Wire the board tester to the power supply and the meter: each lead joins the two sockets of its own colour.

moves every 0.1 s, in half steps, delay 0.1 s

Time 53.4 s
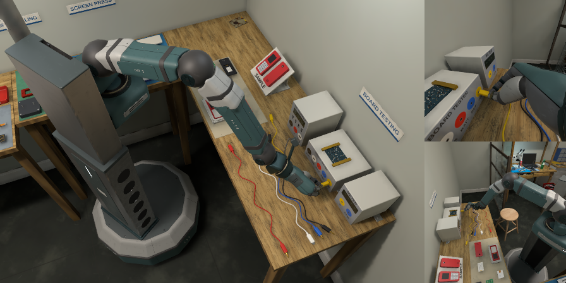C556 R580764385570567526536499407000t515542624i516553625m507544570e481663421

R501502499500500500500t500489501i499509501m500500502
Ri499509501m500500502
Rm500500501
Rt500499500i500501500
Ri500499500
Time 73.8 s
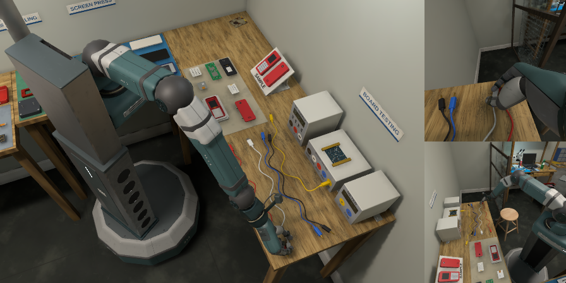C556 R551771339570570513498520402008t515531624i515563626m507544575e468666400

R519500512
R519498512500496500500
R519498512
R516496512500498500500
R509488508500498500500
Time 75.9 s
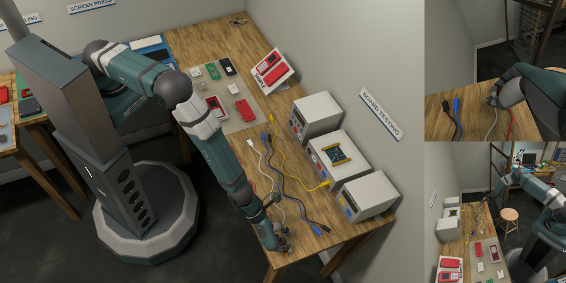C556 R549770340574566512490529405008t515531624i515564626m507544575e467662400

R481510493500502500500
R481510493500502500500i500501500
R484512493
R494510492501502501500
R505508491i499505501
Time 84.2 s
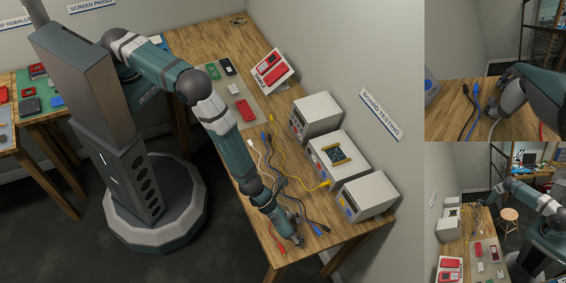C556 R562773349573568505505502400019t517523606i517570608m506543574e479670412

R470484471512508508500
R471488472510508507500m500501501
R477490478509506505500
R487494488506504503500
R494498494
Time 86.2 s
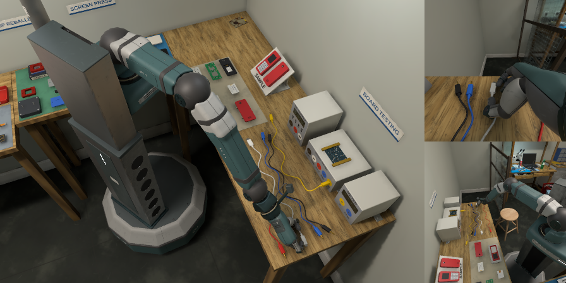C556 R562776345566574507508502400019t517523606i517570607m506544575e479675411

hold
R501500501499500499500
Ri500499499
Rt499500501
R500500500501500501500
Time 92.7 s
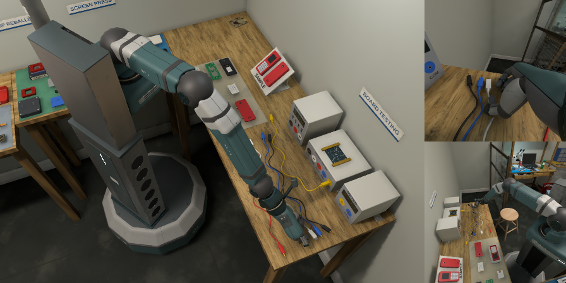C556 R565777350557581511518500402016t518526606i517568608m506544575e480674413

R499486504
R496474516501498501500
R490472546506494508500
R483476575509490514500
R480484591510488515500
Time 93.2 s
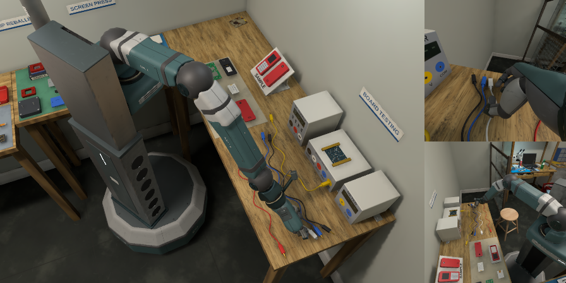C556 R564773357554583515521504402016t518525606i517568608m506544575e480667415

R477492594509488514500
R477504588506490511500
R476514577503492506500
R486522553501494501500
R491526530
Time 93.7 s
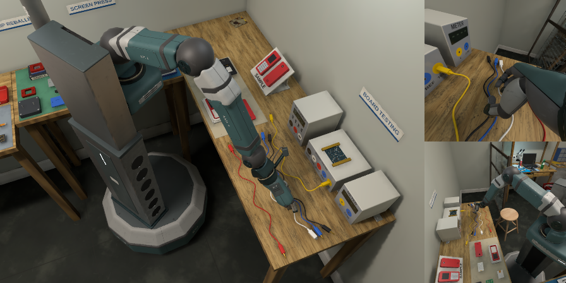C556 R557774380545586523529510405016t518525606i517568608m506544575e482654422

R492520514
R486510509
R472504509500502500500
R462502508
R458500504500504500500
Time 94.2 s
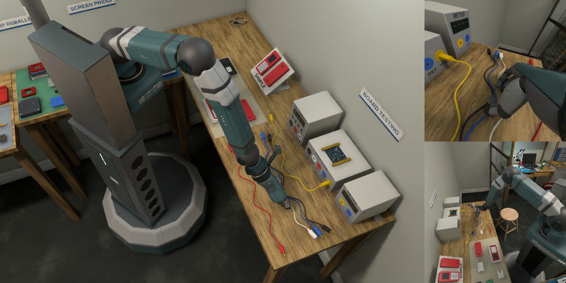C556 R551777382545586523529511405016t518525606i517568608m506544575e481653422

R455500498500506500500
R456500491500506500500
R459500483500506500500
R457500478501508501500
R458500480501508501500
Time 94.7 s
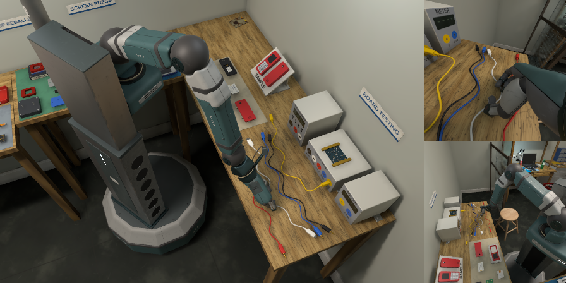C556 R540777380546586521523510403016t518525606i517568608m506544575e478650420

R461500480500508500500
R468498481500506500500
R490488490
R515478495500498500500
R534470485499498499500
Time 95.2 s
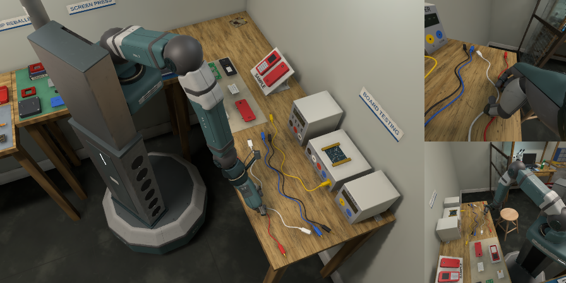C556 R535774376547586519519511402016t518525606i517568608m506544575e474647418

R542470468498502496500
R551480446500506492500
R558492428497510489500
R562498418497510486500
R559500418497510486500
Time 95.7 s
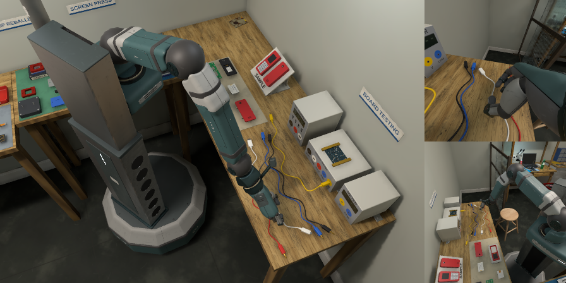C556 R549770361555582515514508401016t518525606i517568608m506544575e476654415

R548500430497508489500
R537498444497506492500
R520498467497504494500
hold
hold
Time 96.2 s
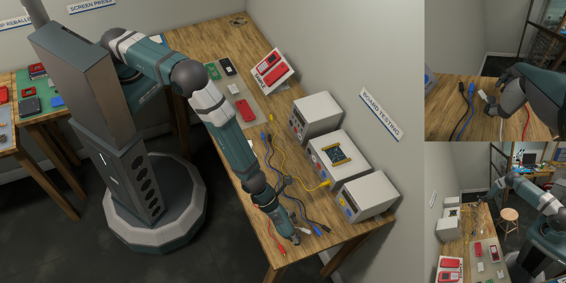C556 R558770349560579511510506401016t518525606i517568608m506544575e477664412

hold
hold
hold
R509506503498502493500t499499500i499501500
R518514504497502489500
R524524506495502485500i500501500
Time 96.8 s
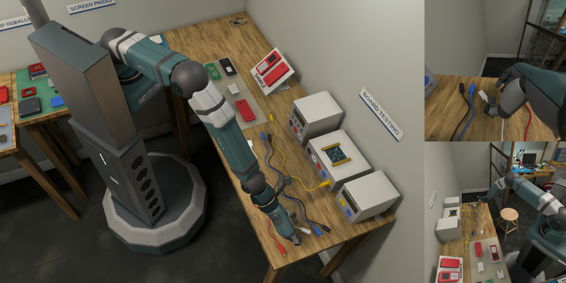C556 R560771349564576509510504401017t517525606i517569608m506544575e478666412

R526530508494502483500
R521530507497502489500
R514522502498500493500
R511514500
R513508498500498500500
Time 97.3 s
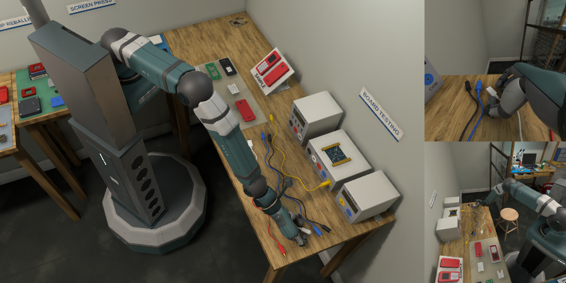C556 R565777350570571507509500400017t517525606i517569608m506544575e480675413

R513504498
hold
R503502500
Rt501505500i500495500
R500502500
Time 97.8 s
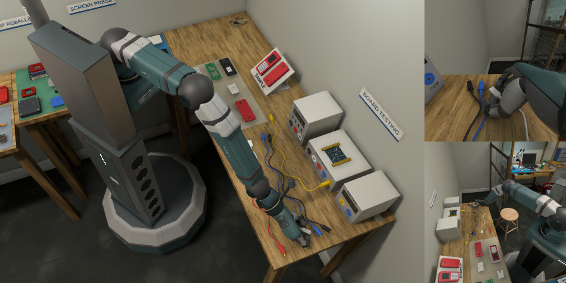C556 R567777350570571507510500400016t517525606i517569608m506544575e481677413

hold
Ri500495500
Rt500501500i501495500
Rt500501500
Rt500503500i501495500
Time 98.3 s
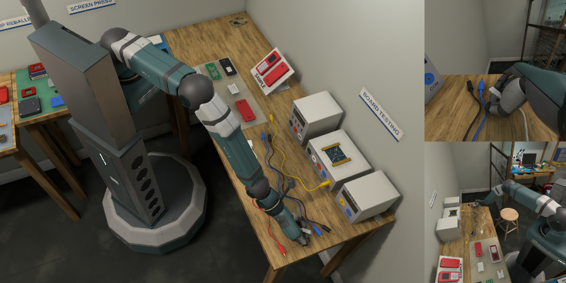C556 R567778350570571507510500400008t518530606i518561608m506544575e481677413

Rt500504500i500495500
hold
Rt500500499i500499499m500500499
Rt500503498i501497498m500500497
Rt500505497i501495497
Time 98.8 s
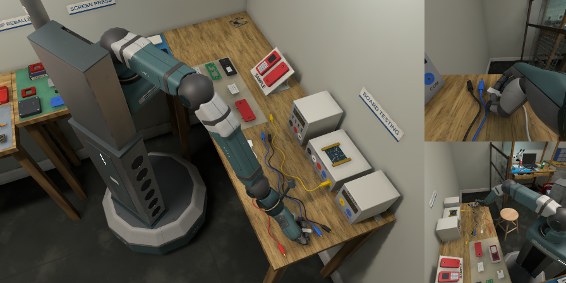C556 R567778350570571507510500400005t518532606i518558608m506544574e481677413

Rm500500497
Rt500504499m500500497
Rm500500497
R500502500t500502500i500496499m500500497
R500504500i500497499m500500497
R500506500t500502499m500500497
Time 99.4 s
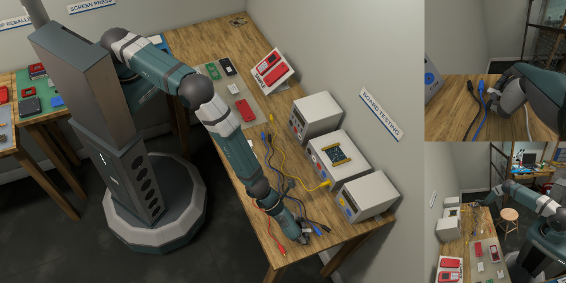C556 R567778350570571507510500400003t518534606i518558608m507544568e481677413

R501508501i501496498m500500497
Rt500504498i501495498m500500497
Rm500500497
Rt500505498i501494497m500501498
Rt500506497i501493497
Rt500508497i501491496
Rt502514493i503486492m500500501
R500508500501500499500t502518490i504483489
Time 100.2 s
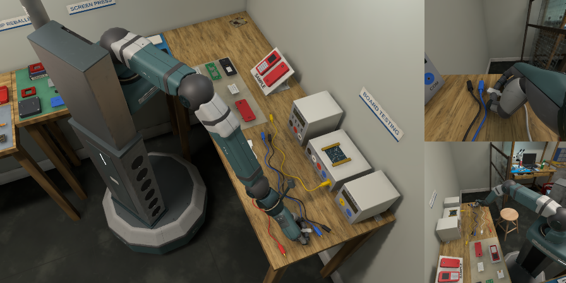C556 R567778350570571507510500400003t518534606i518558608m507545563e481677413

R501506501500504492500m500500499
R500502503498506482500t502519489i504482488m500500499
R501500501495506476500
R501498501494506478500
R501490501495504485500
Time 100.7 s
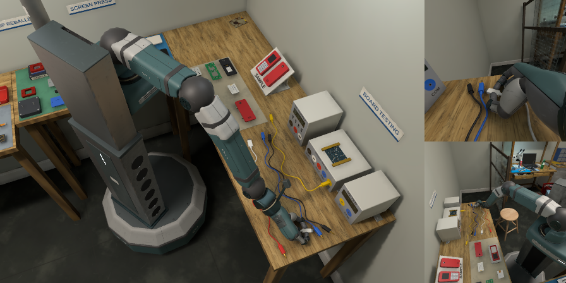C556 R567777349580560502505496400003t518534606i519557608m507545563e481680413

R501480501t502518490i504483489
R500464500t501514493i503486492m500500499
R500454500500500500500t500510495i502490494m500501498
R500460500t500509496i502491495m500500499
R500474500
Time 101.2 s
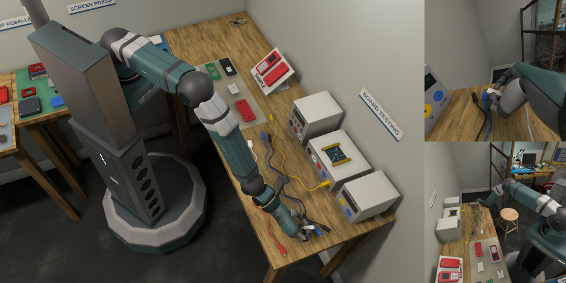C556 R567768349582557501504495400003t518534606i518557608m507546562e480673413

R501486501
hold
hold
hold
hold
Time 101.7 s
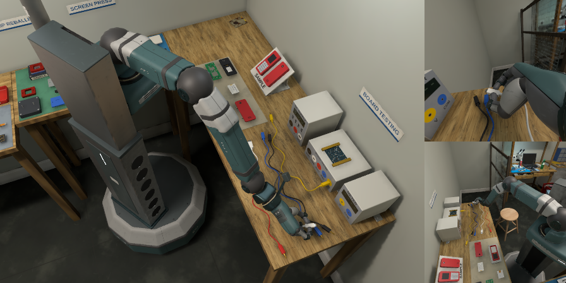C556 R568767349582557501504495400003t517534606i519557608m507545562e480671414

hold
R499494516501498501500
R499488535500496503500
R502476565500490503500
R504470589500488506500
R503468605502486507500t502510495i502490493m500500501
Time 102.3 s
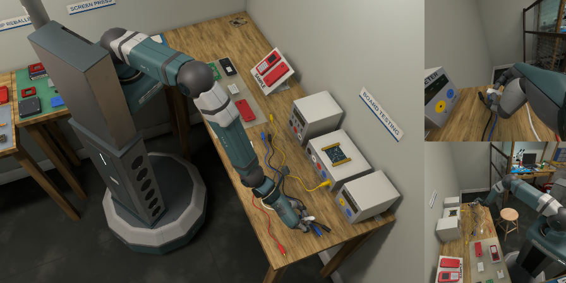C556 R568763359581559504509495401003t517534606i519557608m507545562e482662418

R503470613502484507500t502512494i502488492
R504482617500482508500t502513493i502486491
R506498619500480508500t502515492i501484489
R507510617502480507500t503517491i502483488
R507518612502482507500t503519489i503481486
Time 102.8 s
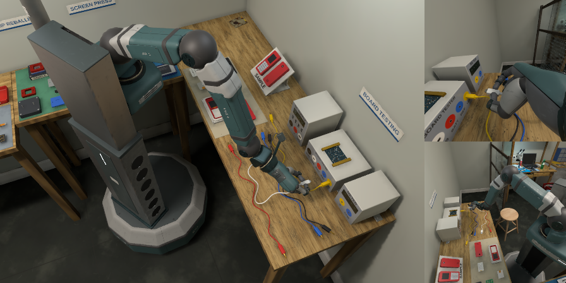C556 R567759389575564517525497403002t517534606i520557608m507545563e485650430

R511522593500484506500t503517490i503482487
R514526572502486504500t502515492i503484489
R520528546t502514493i503486490
R523524525501494501500t501509496i502489493m500500499
R520518511t501508496i502490494
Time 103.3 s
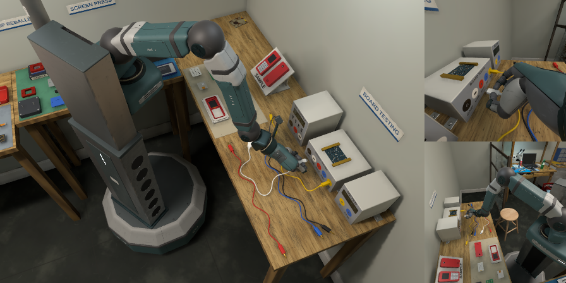C556 R571766408570567526536499407002t518534606i519557608m507545563e489653436

R511512505500498500500
R506506503
hold
hold
hold
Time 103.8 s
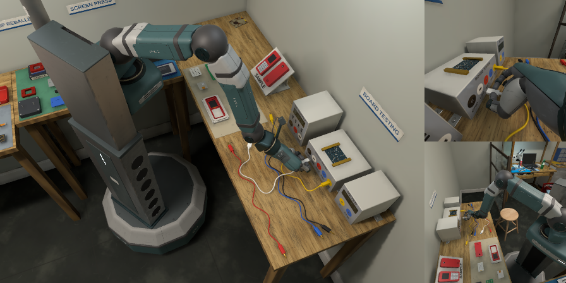C556 R573768410569567527537499407002t518534606i520557608m507545562e490655436

hold
R506502500503502497500
R513504501506504497500
R513502501504502498500
R510500501501500499500
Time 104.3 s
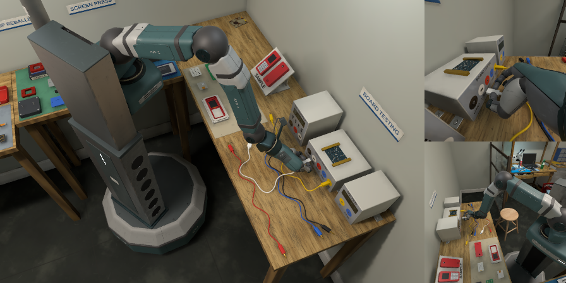C556 R575768410570565528536501407002t518534606i520557608m507545562e491657437

R507500501
R507500501
R506500503
R503500503
R501500501
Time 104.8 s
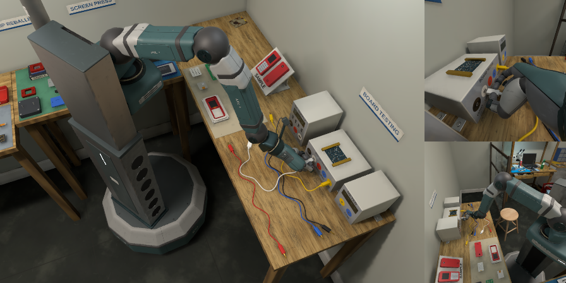C556 R577768410571565528536501407002t518534606i520557608m507545562e491657437

hold
hold
hold
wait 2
R501498501
R503498503500500500500
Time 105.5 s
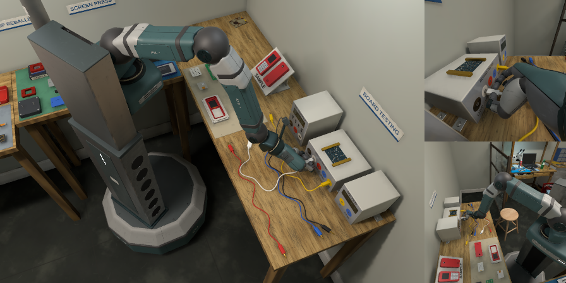C556 R577768410571565528536501407002t518534606i520557608m507545562e491657437

R504498504503502494500t502509496i500489492m500500501
R504500504505504489500t503511495i501487491
R506500503507506484500t503513494i502486490
R506498503507506484500t502512495i503488492
R506498503507504487500t502514493i503487491
